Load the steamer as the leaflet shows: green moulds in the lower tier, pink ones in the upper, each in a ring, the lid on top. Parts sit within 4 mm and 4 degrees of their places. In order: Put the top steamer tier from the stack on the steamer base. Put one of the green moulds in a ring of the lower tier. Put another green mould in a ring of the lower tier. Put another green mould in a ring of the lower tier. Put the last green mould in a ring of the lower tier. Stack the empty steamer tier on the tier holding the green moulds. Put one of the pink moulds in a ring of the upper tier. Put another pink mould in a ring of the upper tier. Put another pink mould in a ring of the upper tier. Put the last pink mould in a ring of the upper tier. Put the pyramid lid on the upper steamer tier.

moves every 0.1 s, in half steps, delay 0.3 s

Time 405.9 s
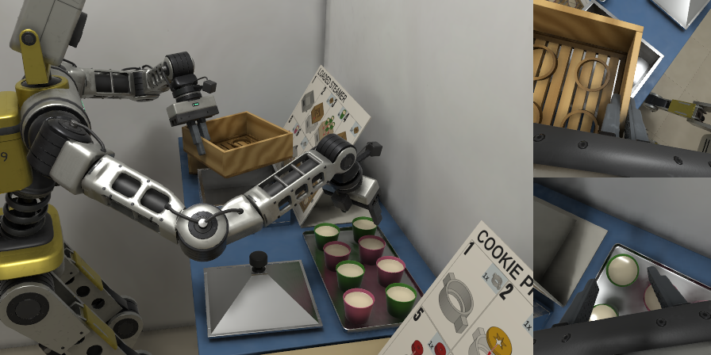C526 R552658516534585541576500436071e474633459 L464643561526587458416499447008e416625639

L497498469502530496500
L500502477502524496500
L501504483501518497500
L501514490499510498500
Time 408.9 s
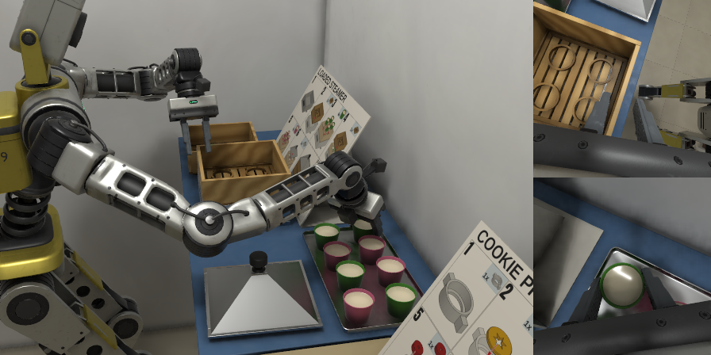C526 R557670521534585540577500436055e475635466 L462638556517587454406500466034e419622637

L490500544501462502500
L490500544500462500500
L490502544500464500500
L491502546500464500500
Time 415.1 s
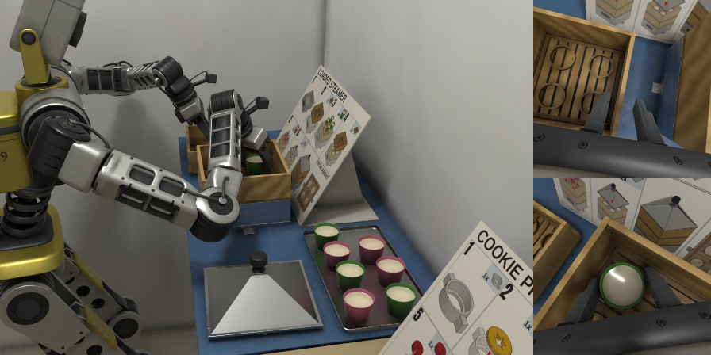C526 R496653570531585543582500442063e476638482 L466651604548587507514500401034e395625652

R505432490500502500500
R518444468500506500500
R532464445500512500500
R545484422500516500500
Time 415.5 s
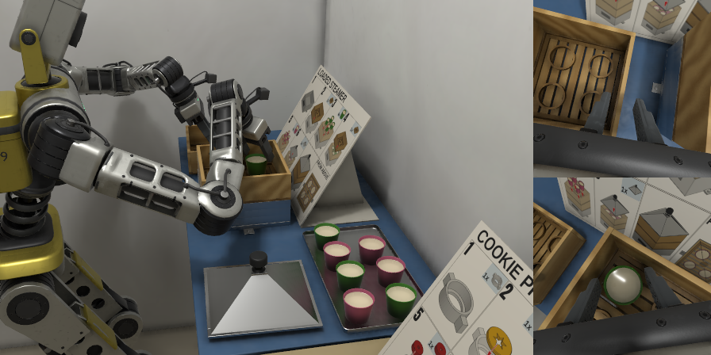C526 R496644570531585543582500442063e479632484 L466651604548587507514500401034e395625652

R551494409502518499500
R554500402500520500500
R556502401500520500500e483504428
R557502403500520500500
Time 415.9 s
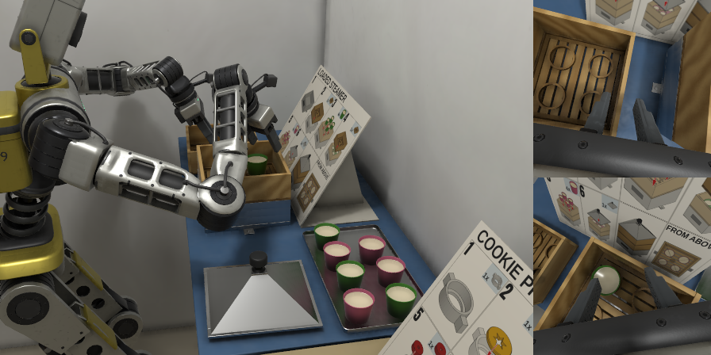C526 R504637557535585540576500435063e479629472 L466651604548587507514500401034e395625652

R555502404500520500500
R554500402500522500500
R554502402500520500500
R554508402500520500500
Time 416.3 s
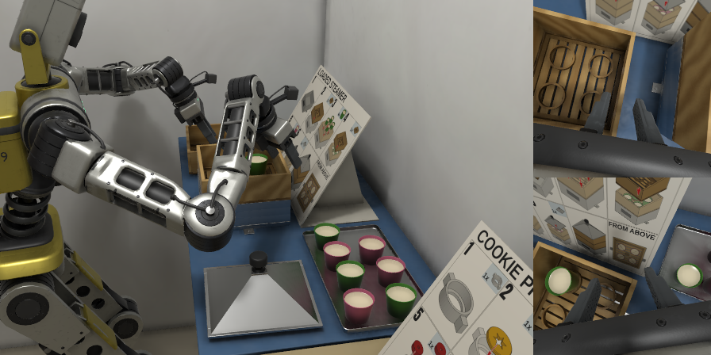C526 R515637536540585535566500425063e475629457 L466651604548587507514500401034e395625652

R554512402499520498500
R554518405499520498500
R554524405500520500500
R552530406502520499500
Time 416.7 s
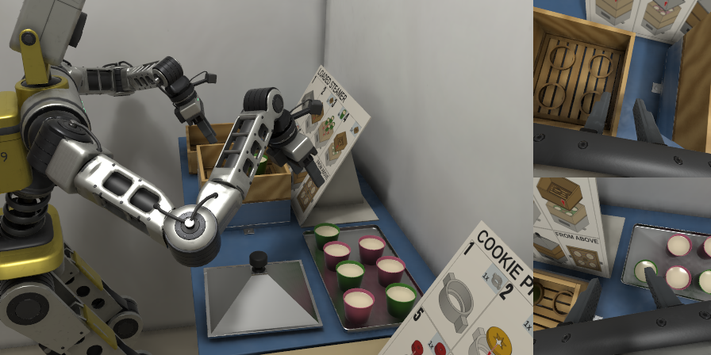C526 R527638515545585529553500415063e469627444 L466651604548587507514500401034e395625652

R550534407502520499504
R550536407500520500500
R551538409499518498504
R551540409499518498500
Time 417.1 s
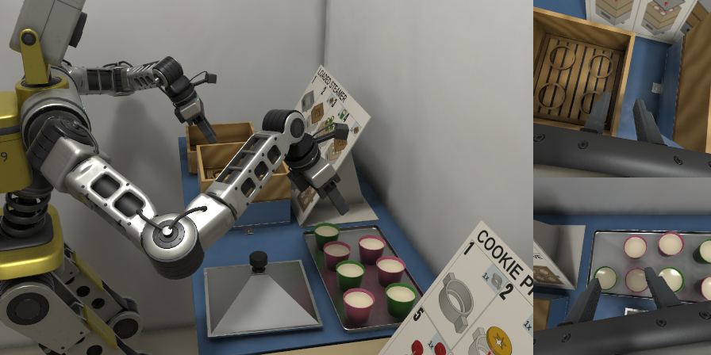C526 R538644495549584522541500409063e463626436 L466651604548587507514500401034e395625652

R550540410500520500500
R547538414500518500500
R543534421499516498500
R532526438499514498500
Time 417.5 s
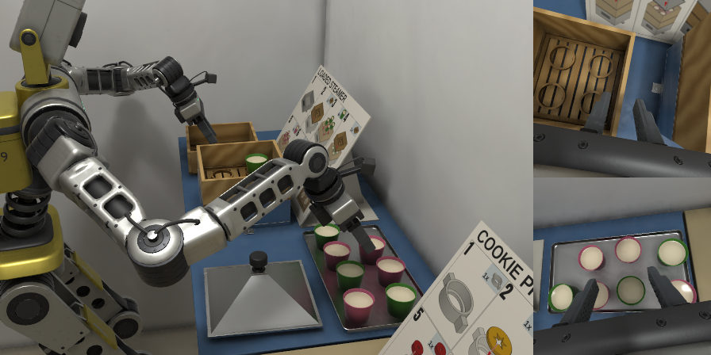C526 R549652475552584515528500404071e460625432 L466651604548587507514500401034e395625652

R521518458500510500500
R512508481
R504502495
R500500500
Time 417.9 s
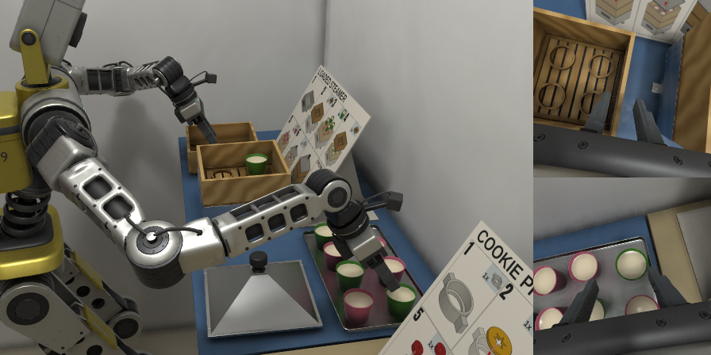C526 R557658459553584509517500401071e460626433 L466651604548587507514500401034e395625652

hold
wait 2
R508514502
R519528504499500498500
R527540505
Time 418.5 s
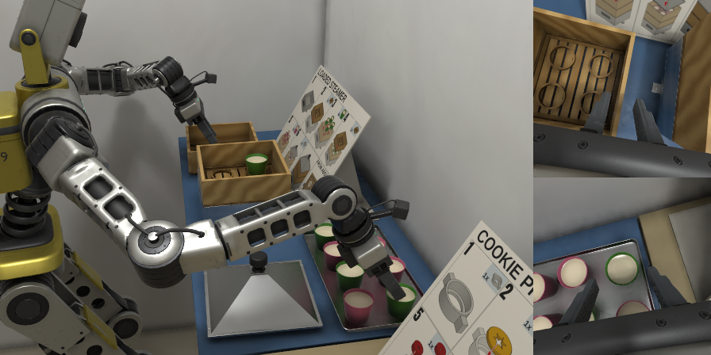C526 R558659458553584509516500401071e460626433 L466651604548587507514500401034e395625652

R529542505
R524538504
R517528504
R508512502
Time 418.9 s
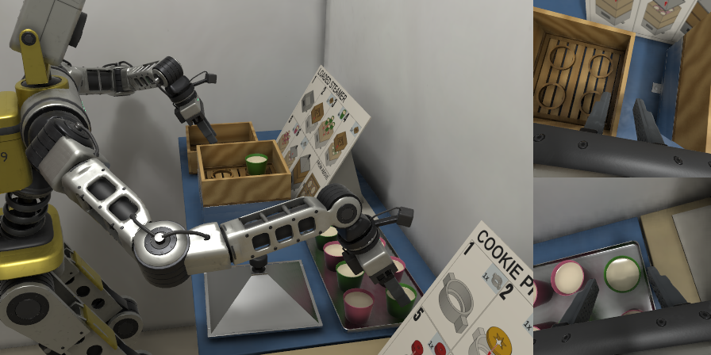C526 R562665459554584509516500401071e463629438 L466651604548587507514500401034e395625652

hold
hold
R499500498500502500482
hold
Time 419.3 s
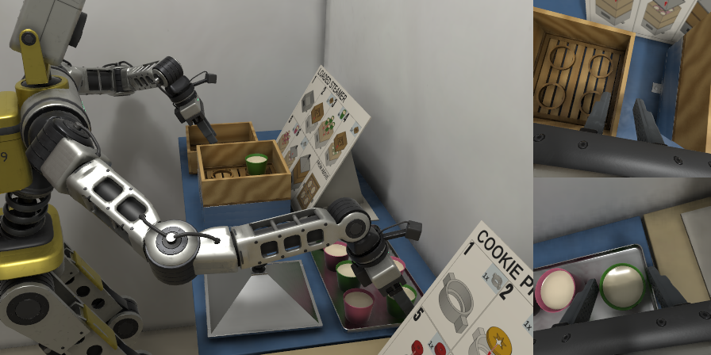C526 R565670459554584509516500401071e465630440 L466651604548587507514500401034e395625652

hold
R500500500
hold
R500500500500500500497
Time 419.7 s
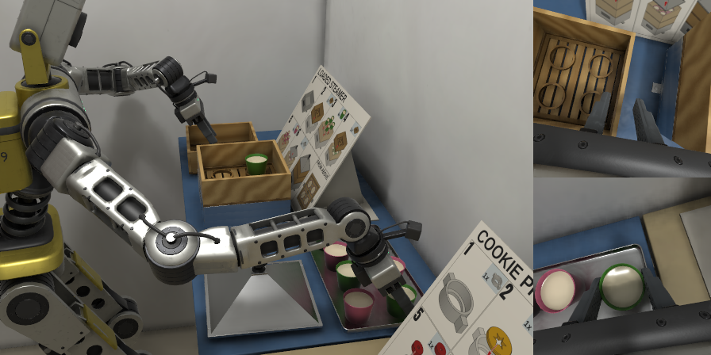C526 R565670459554584508515500401055e465630440 L466651604548587507514500401034e395625652

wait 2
R500482500
R500460500
R498436504
R491426513
R478428533
R461438555500502500500
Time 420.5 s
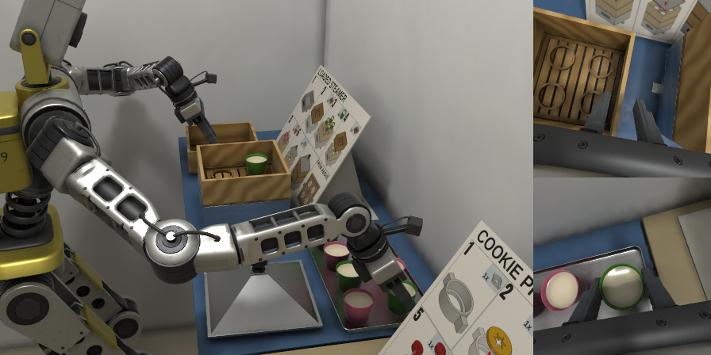C526 R565665459554584508515500401055e465628440 L466651604548587507514500401034e395625652

R449446572
R442450581500502500500e501502502
R439452583500504500500
R437454584
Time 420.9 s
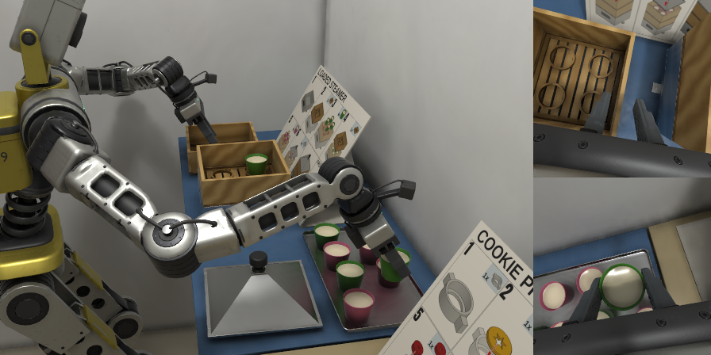C526 R559650468554584508514500401055e465625438 L466651604548587507514500401034e395625652

R436456587501502502500
R438460589501502502500
R436468590500504500500
R434474591
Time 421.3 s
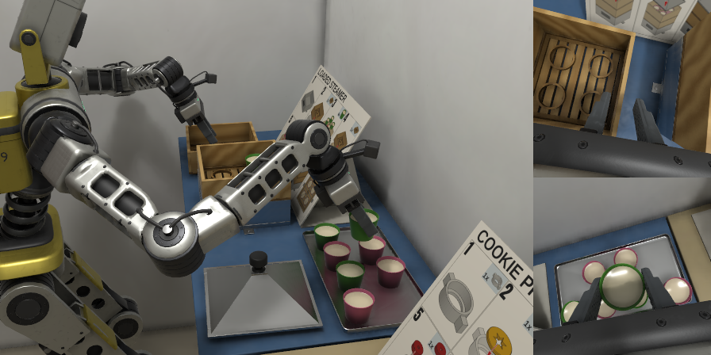C526 R546640485555584506512499401055e467625440 L466651604548587507514500401034e395625652

R435480593500502500500e530490547
R435488593501504502500e530470540
R432494592e529462539
R431498590500502500500e529462546
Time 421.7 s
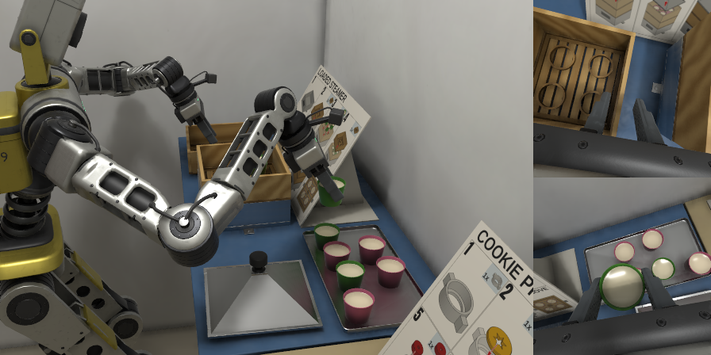C526 R532633505555583505510500400055e473625449 L466651604548587507514500401034e395625652

R432500592500502500500e530454555
R434500594501504502500e529450565
R434500591e525448574
R437504584500502500500e519448568
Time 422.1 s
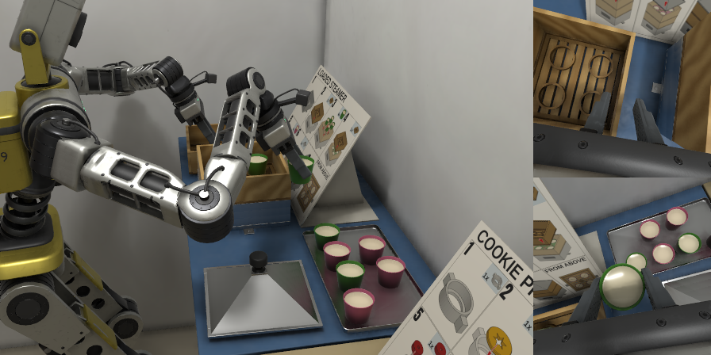C526 R518632524555583504508499400055e479616459 L466651604548587507514500401034e395625652

R450518567500502500500e512456556
R464532548e507468538
R481550526e503488517
R494558509e500508500
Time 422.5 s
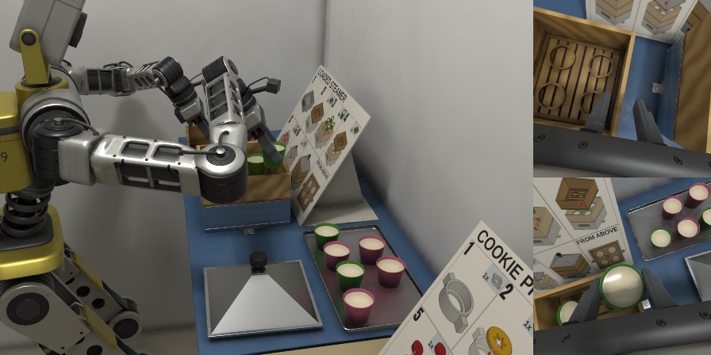C526 R505633543555584502505499400055e483605474 L466651604548587507514500401034e395625652

R500554500
R499542498
R498522501
R500506500
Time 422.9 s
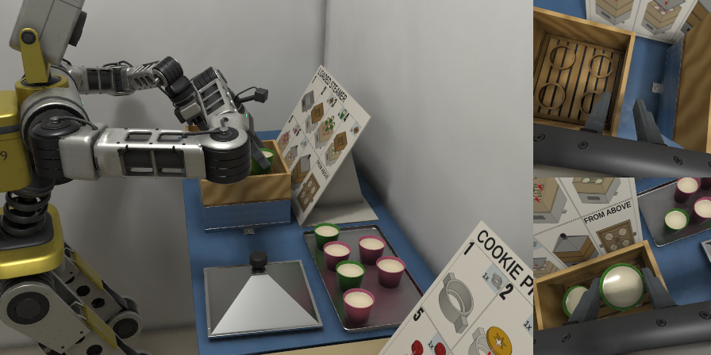C526 R501644547555584502505499400055e484606476 L466651604548587507514500401034e395625652

R500500500
hold
hold
hold
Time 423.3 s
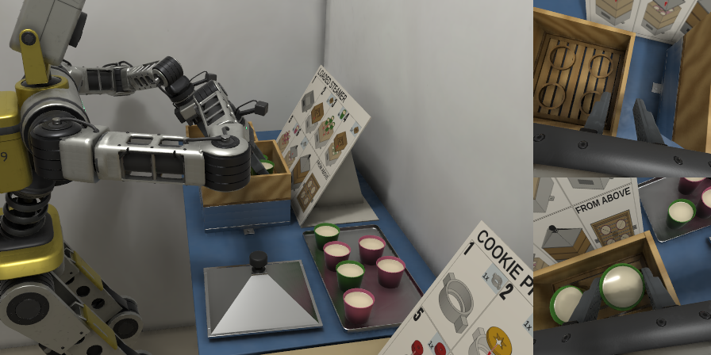C526 R501648548554584502505500400055e483608475 L466651604548587507514500401034e395625652

R500512500
R498524501
R498528501
R498522501
R500514500
R500506500500500500508
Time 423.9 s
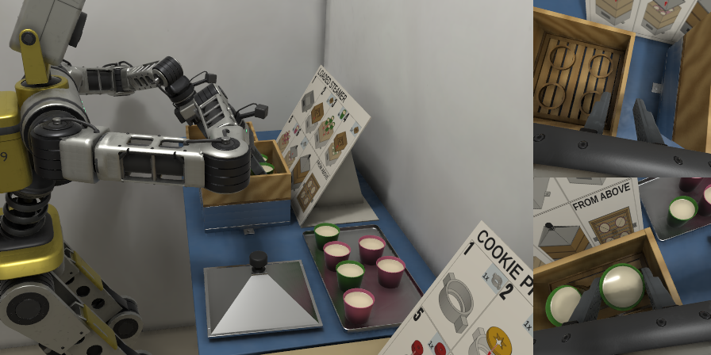C526 R501651548554584502505499400055e483610475 L466651604548587507514500401034e395625652

hold
hold
hold
hold
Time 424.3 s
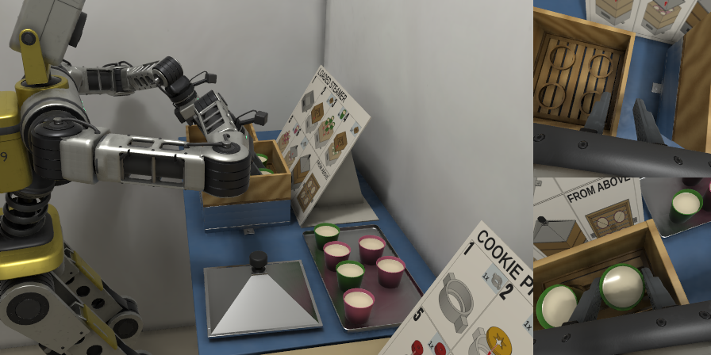C526 R501654548554584502505500400063e483611475 L466651604548587507514500401034e395625652

hold
R500480500
R502456499
R503436498500498500500
R507430493500494500500
R518440479500486500500
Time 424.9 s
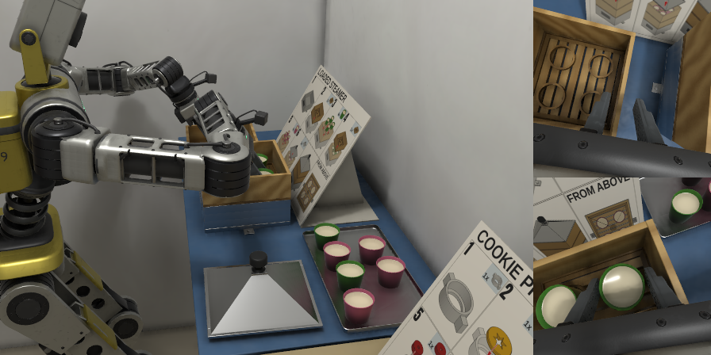C526 R501651548555584502505500400063e483609475 L466651604548587507514500401034e395625652

R528458466499476503500
R538476455499468503500
R540488451499462503500
R542496450498462501500
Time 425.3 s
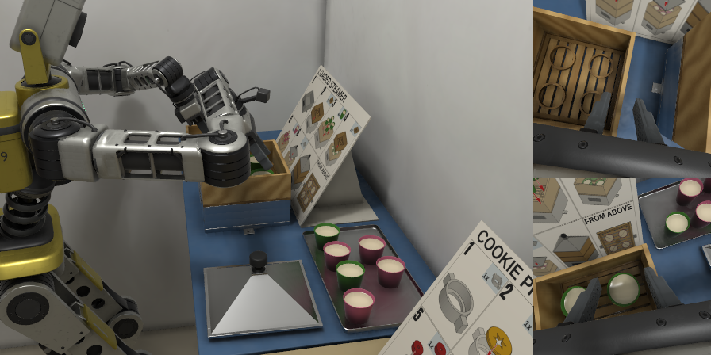C526 R503638545554584506512500401063e482603469 L466651604548587507514500401034e395625652

R542504450498462501500
R540514451499462503500
R539524450499462503503
R539538450498462501500
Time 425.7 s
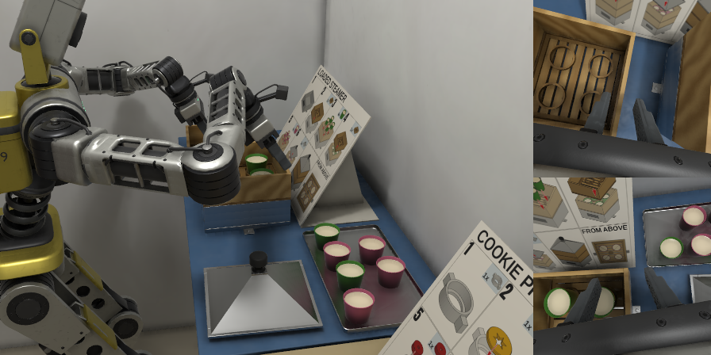C526 R512636534549585520538499408063e477604452 L466651604548587507514500401034e395625652

R541550448498460501508
R539556450498460501500
R539558450499462503500
R537556451499464503500
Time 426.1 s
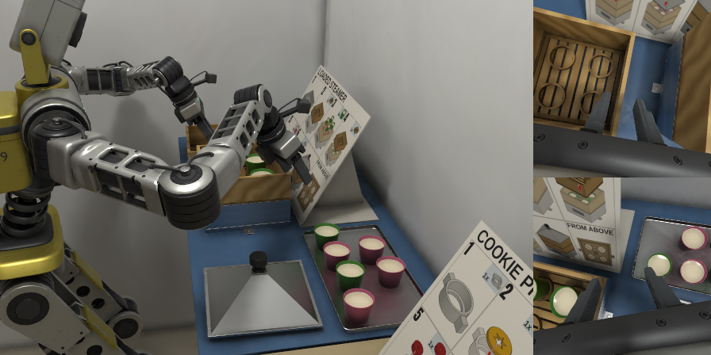C526 R520642524541586532562499422063e470608440 L466651604548587507514500401034e395625652

R535552454500466500500e491506489
R525540465499472498500
R516526476499482498500
R507512489500490500500
